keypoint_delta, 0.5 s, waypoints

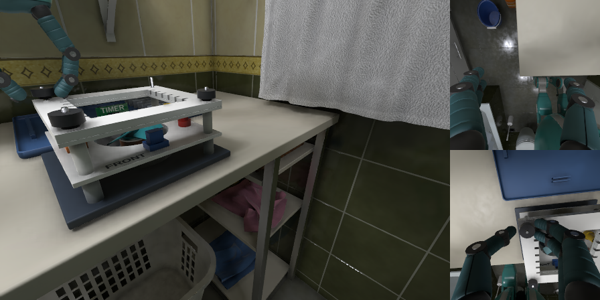R -255 44 288, -1 100 1, 75 0 66, 29, tips 0 -23 145, 12 23 146, -12 23 147. L -394 -8 -41, 0 100 0, 76 0 65, 126, tips 0 75 145, 12 -74 147, -12 -74 147. Base. Head -40 26. Camera 896, 0 44 90, 100 0 0

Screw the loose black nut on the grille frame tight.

R502499500549501489453501511t500500500i500499500m500500500 L500501500500500500500499500 B500500500
